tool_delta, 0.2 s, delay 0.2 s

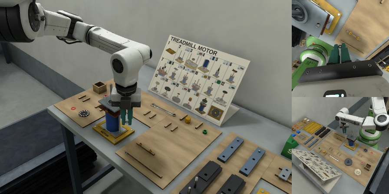R -48 555 696, 1 100 0, 100 -1 -1, 11. Base. Camera 686, 2 55 84, 100 -3 0

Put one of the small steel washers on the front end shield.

R551477453500501430497 B500500500
